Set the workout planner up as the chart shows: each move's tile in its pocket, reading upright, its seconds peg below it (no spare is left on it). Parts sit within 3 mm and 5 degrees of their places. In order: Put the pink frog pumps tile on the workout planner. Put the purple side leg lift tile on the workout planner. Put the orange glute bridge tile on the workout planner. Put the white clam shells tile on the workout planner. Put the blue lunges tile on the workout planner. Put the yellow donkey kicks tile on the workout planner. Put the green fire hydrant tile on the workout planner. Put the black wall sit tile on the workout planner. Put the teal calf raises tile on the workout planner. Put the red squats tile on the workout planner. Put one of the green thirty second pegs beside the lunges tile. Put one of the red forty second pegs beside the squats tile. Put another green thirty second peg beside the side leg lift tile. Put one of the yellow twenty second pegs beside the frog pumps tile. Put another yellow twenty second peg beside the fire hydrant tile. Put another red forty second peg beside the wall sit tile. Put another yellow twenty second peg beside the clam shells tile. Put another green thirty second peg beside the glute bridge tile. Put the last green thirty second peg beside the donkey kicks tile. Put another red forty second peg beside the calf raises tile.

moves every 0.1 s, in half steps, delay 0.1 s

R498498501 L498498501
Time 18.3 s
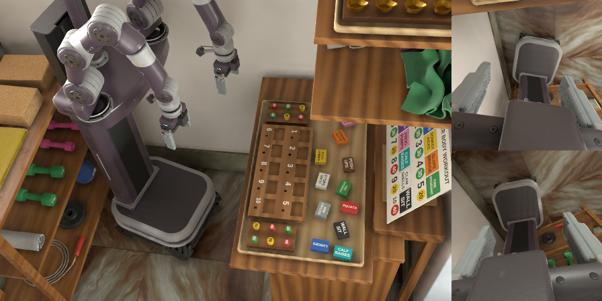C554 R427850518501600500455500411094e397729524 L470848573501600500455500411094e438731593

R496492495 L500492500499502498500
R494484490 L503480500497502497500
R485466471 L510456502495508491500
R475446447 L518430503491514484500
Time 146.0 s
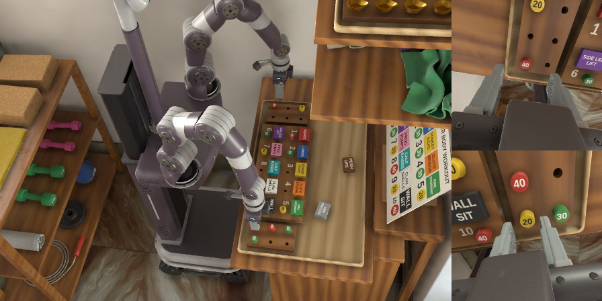C554 R486902458500600500483500402036e465779470 L517883592500600500482500402060e476770587

R497530500
R497528500
R497520500
hold
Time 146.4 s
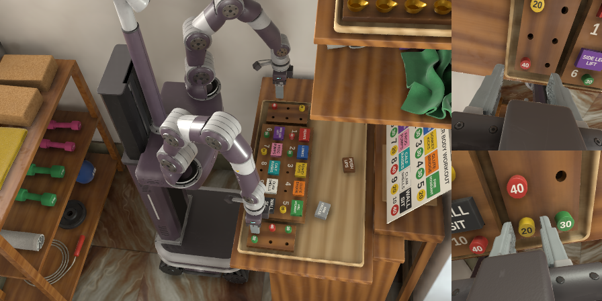C554 R486907458499600500482500402036e469783468 L517884592500600500482500402060e476770587

hold
R498498501
hold
R498498501502500499464
hold
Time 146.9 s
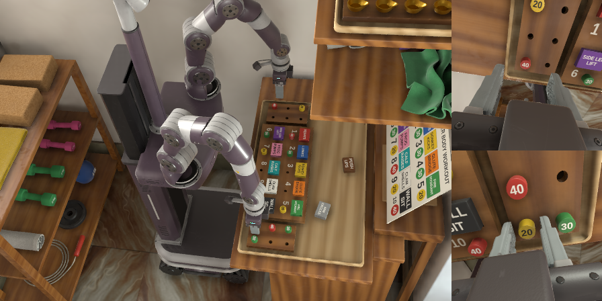C554 R486908458500600500482500402036e469784468 L517884592500600500482500402060e476770587

R499498498500500500500
hold
R498498501
R498488501
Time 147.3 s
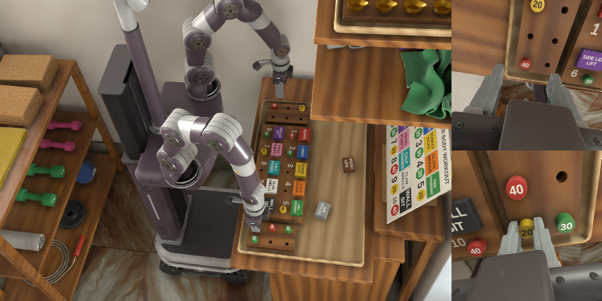C554 R486908458500600500482500402020e469784468 L517884592500600500482500402060e476770587

R498476501
R498456504
R501444513
R502454538
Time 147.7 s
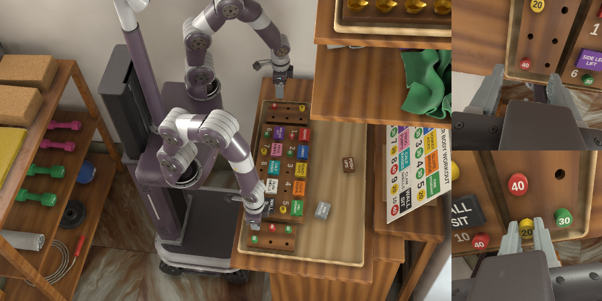C554 R486901458500600500482500402020e464777471 L517884592500600500482500402060e476770587

R506476564
R507492587
R507498603
R507500608
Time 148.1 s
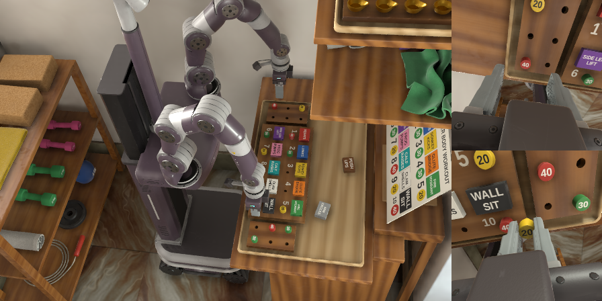C554 R488897473500600499482499402020e463775482 L517884592500600500482500402060e476770587

R507504605
R507514593502500499500
R507522571
R503522543
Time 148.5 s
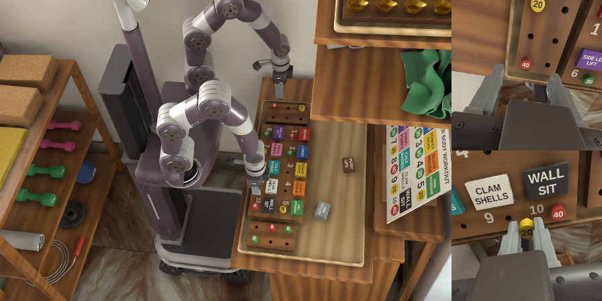C554 R489899493500600499482499402020e467776493 L517884592500600500482500402060e476770587

R500518518
R498510504
hold
hold
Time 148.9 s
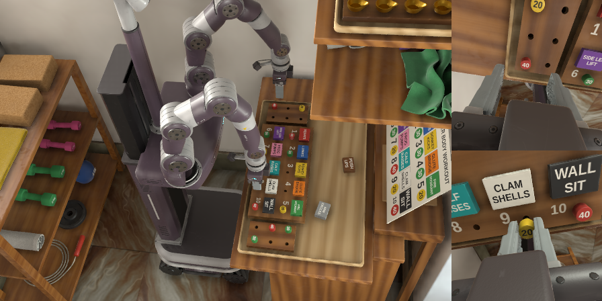C554 R490902497500600500482500402020e469778495 L517884592500600500482500402060e476770587

R498500501
R498504501
R498506501
R497510500
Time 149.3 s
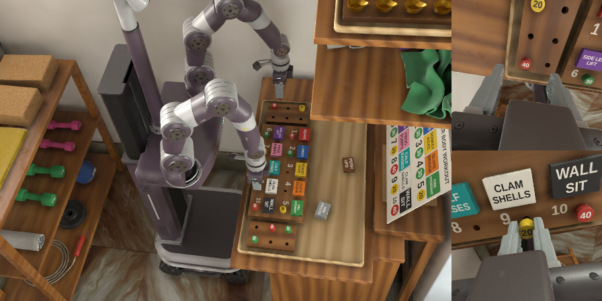C554 R490903497500600500482500402020e469779495 L517884592500600500482500402060e476770587

R497514500
R497516500
R499514498
R499512498
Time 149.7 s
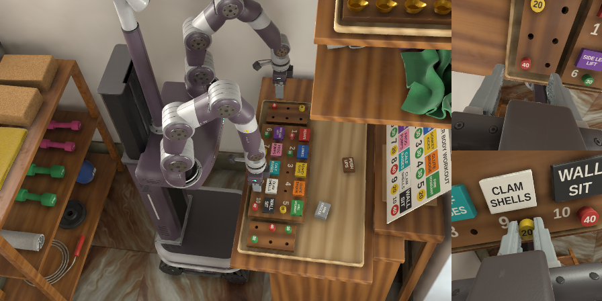C554 R490906497500600500482500402020e472781495 L517884592500600500482500402060e476770587

hold
hold
hold
R498500501500500500516
hold
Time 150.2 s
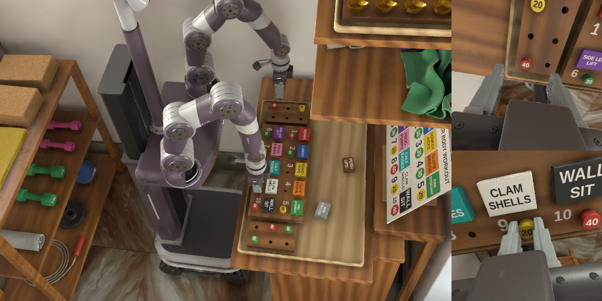C554 R490907497500600500482500402032e472782495 L517884592500600500482500402060e476770587

hold
hold
R497494500
R497486500
R498478494
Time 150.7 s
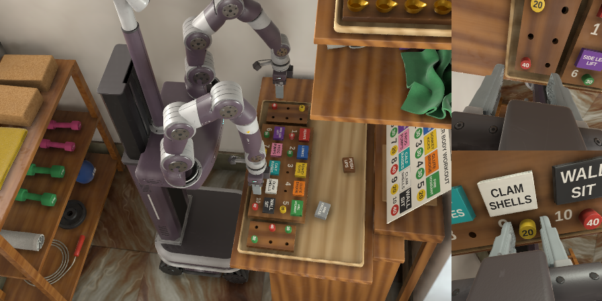C554 R490906497500600500482500402036e472781495 L517884592500600500482500402060e476770587

R498474489
R495478467
R490488437
R488496410
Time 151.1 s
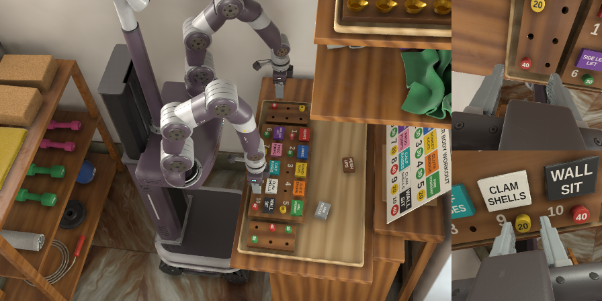C554 R489902492500600500482500402036e468778490 L517884592500600500482500402060e476770587

R486498393
R485500383
R484500381
R485500383
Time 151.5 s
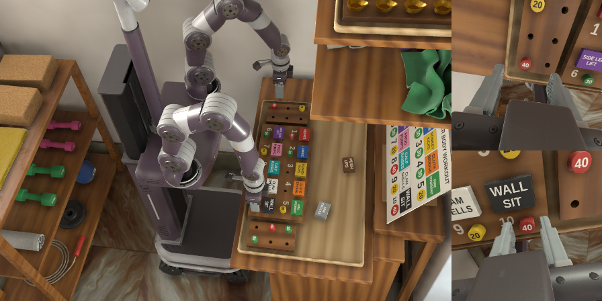C554 R487902470500600501482501402036e466778475 L517884592500600500482500402060e476770587

R484500387
R487508406
R489524430
R494530460
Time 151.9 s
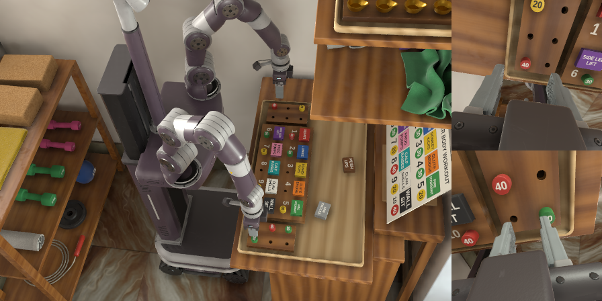C554 R484903449500600501482501402036e464782463 L517883592500600500482500402060e476770587

R497526484
R499516496
R497506500500500500500
hold
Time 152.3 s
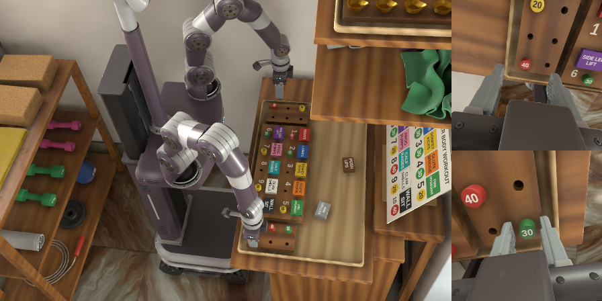C554 R484908446500600500482500402036e466785460 L517883592500600500482500402060e476770587

R498498501
hold
R498498501500500500464
hold
